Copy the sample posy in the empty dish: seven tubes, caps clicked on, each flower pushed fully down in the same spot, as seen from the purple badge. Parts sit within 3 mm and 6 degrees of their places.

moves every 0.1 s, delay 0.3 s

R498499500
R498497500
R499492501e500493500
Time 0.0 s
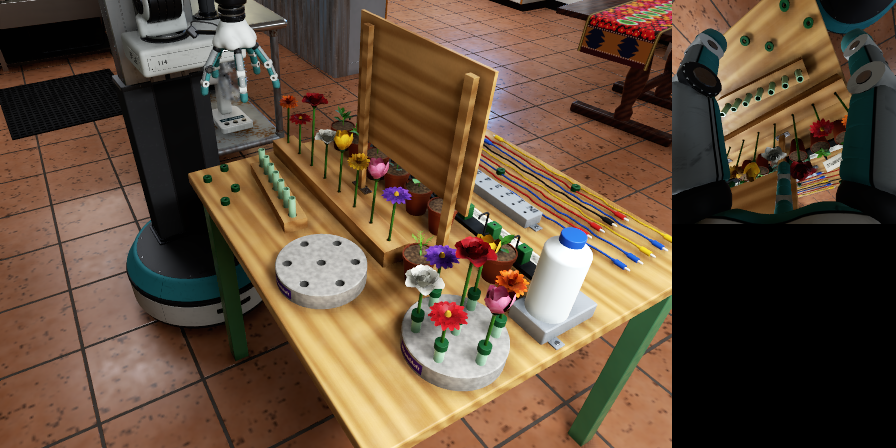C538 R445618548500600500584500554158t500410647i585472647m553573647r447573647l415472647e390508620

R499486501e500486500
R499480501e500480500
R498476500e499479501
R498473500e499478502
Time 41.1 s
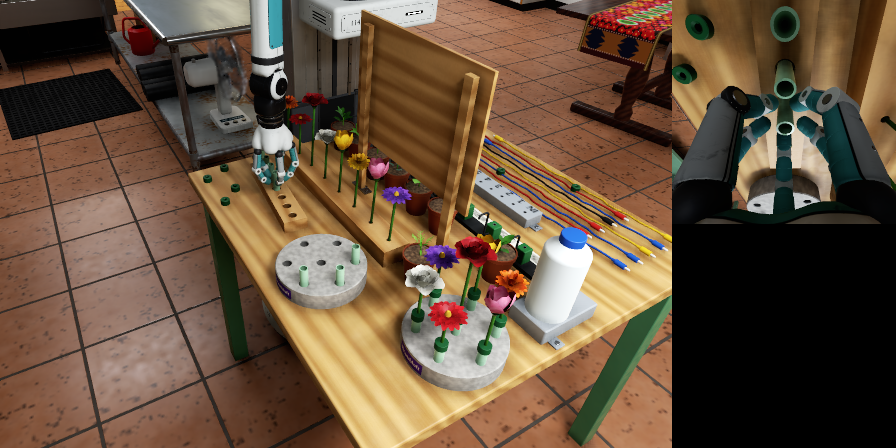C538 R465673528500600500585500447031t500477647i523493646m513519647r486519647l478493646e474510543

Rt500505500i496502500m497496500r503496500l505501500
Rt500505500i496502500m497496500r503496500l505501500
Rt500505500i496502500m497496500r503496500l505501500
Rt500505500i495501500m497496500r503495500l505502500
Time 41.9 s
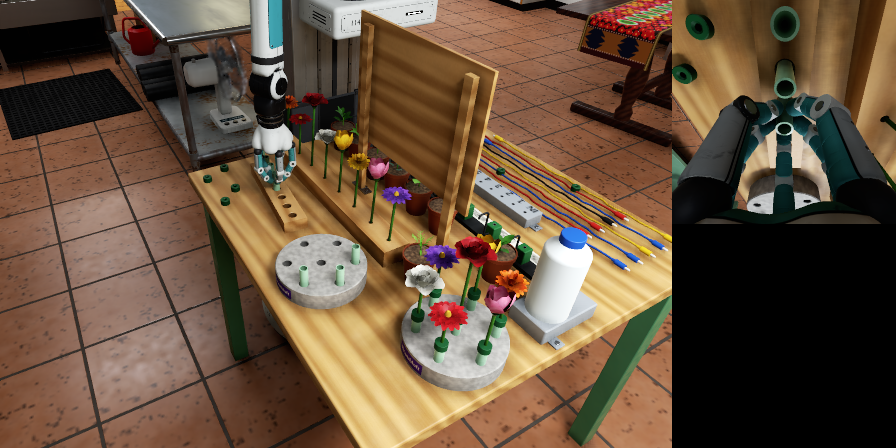C538 R465673528500600500585500448015t500485648i516495647m509513648r491512648l486495647e474510543

Rl508503494
Rm493491495
Rr506492495
hold
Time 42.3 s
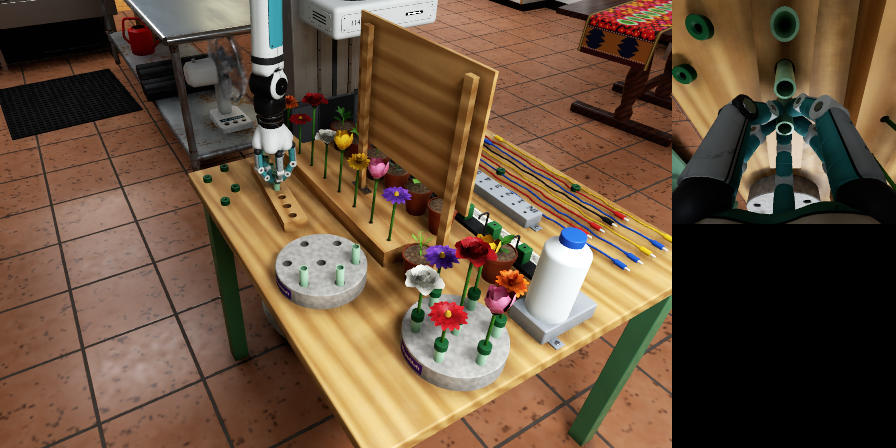C538 R465673528500600500585500448013t500486646i515495646m509512647r492511647l487496646e474510543

hold
R501488501
R501477501
R502472497500501500500
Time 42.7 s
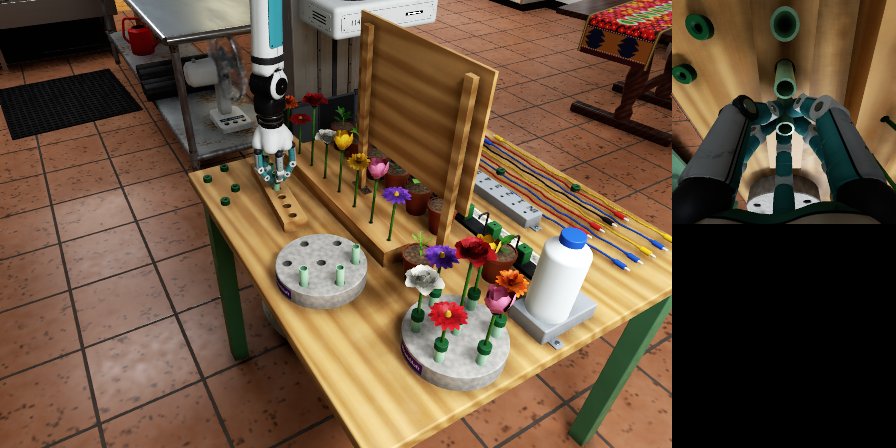C538 R465673528500600500585500448013t500486646i515496646m509512647r492511647l487496646e474510543

R505473491500502500500
R510477477500504500500
R516482464500506500500
R519487455500507500500
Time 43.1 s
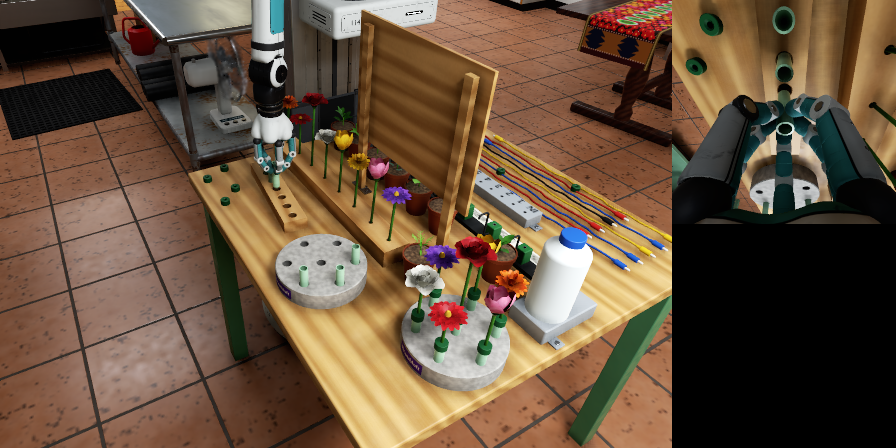C538 R466662527500600500584500446013t500486646i515496646m509512647r492511647l487496646e478501547

R520491453500507500500t500508497i492502496m493490494l507503496
R520493453500507499500
R520494453500507499500
R520495453500507500500
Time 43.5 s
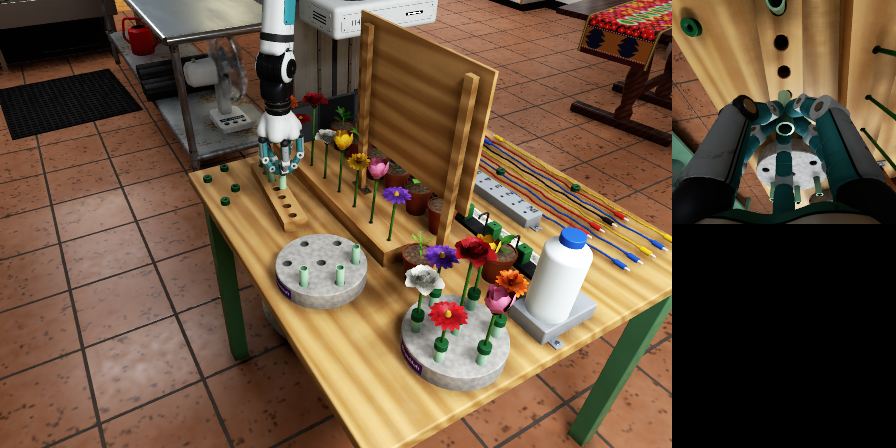C538 R473657509499600500579501439013t500486647i515495646m509512647r492511647l487496646e488499544

R521495453499507500500
R521496453499507500500
R520496453499507500500
R520497453499507499500
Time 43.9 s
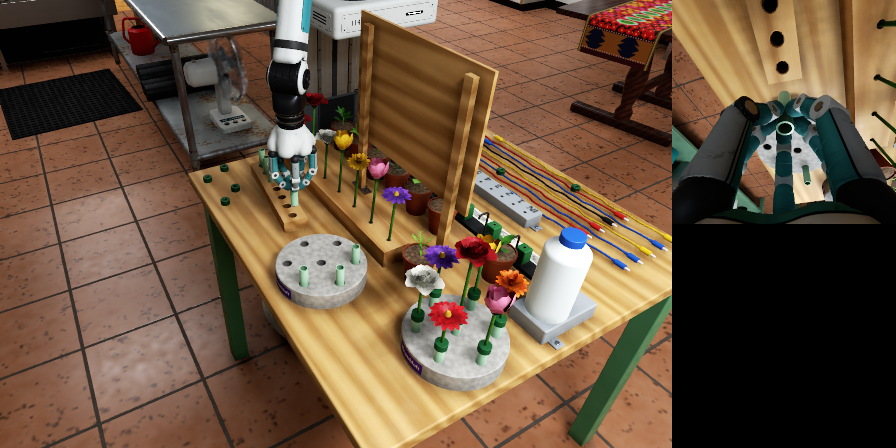C538 R482655488500600500572501431013t500486647i515495647m509512647r492511647l487496646e495504537

R520498453499507499500t500508495i492501496m492490493l506503497
R519501455500507500500
R518504459500507500500
R513509471499505500500
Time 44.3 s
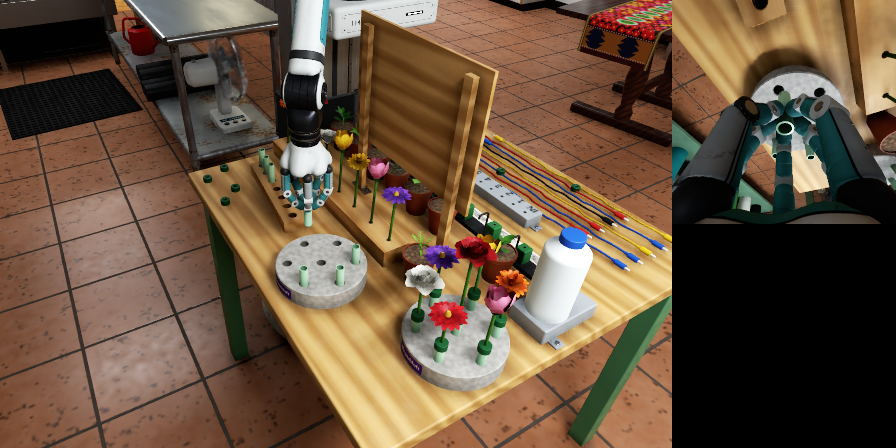C538 R490654468500600500564500423013t500486647i515495646m509512647r492511647l487496646e501512531

R507511483499503500500
R503507494t500510495i491502496m492489493r507491494l508503496
R501501499
Ri492502496l507503496
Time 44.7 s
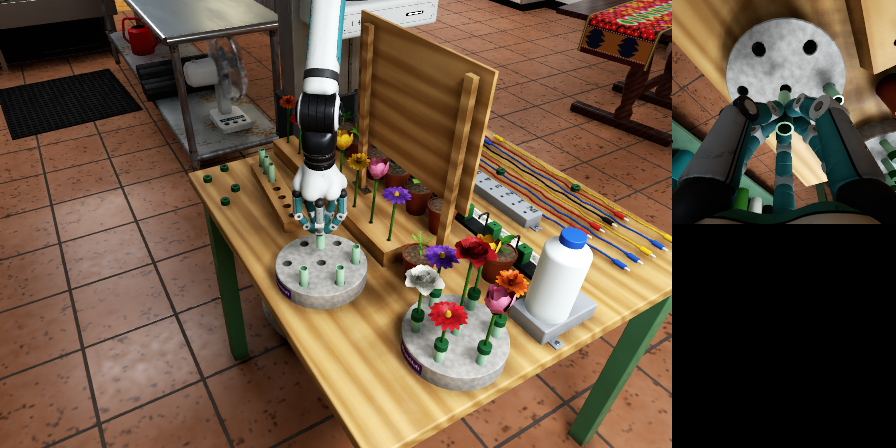C538 R496658454500600501558501419013t500486647i515495646m508512647r492511647l487496647e505523526

hold
R500500501
R500507501
R500514502m491488492
R500516502
